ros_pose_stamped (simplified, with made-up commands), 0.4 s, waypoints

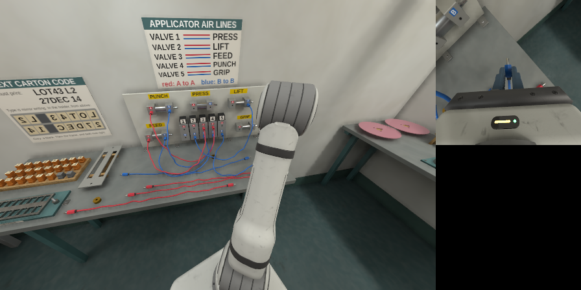R 456 -473 119, 33 -35 -88, -80 -59 -7, 14. Base. Head -29 37. Camera 0 108 601, 70 -39 -60, -49 -87 0
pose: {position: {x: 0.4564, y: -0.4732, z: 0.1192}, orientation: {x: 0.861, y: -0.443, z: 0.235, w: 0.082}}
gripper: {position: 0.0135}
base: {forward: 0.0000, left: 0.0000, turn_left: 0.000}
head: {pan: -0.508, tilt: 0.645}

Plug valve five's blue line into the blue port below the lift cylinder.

pose: {position: {x: 0.4790, y: -0.4779, z: 0.1230}, orientation: {x: 0.920, y: -0.302, z: 0.249, w: 0.022}}
gripper: {position: 0.0004}
base: {forward: -0.0001, left: 0.0000, turn_left: 0.000}
